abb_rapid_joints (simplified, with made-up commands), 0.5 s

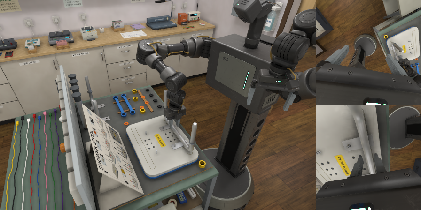R joints 97 14 -111 122 -70 -4 114, 404 -107 82, 0 0 -100, -99 14 0, 32. L joints 161 45 -108 135 -79 58 -141, 302 280 437, 0 0 -100, 64 -76 0, 110. Torso joints 729. Base. Camera 937 553 876, -43 -67 -61, -84 54 -1
T_ROB_R: MoveAbsJ [97.2,13.9,-111.0,121.5,-69.8,-3.9,113.7], v10, fine, tool0;
T_ROB_R: g_MoveTo 32.0;
T_ROB_L: MoveAbsJ [160.5,44.6,-107.8,135.3,-78.5,58.1,-141.1], v10, fine, tool0;
T_ROB_L: g_MoveTo 110.0;
Set_torso [728.8];
Set_base [0.0,0.0,0.0];

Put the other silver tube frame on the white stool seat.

T_ROB_R: MoveAbsJ [109.1,15.8,-107.5,123.5,-69.9,11.4,93.6], v200, fine, tool0;
T_ROB_R: g_MoveTo 35.0;
T_ROB_L: MoveAbsJ [160.3,44.7,-107.7,135.7,-78.1,57.8,-140.6], v10, fine, tool0;
Set_torso [731.2];
Set_base [-0.1,0.0,0.0];
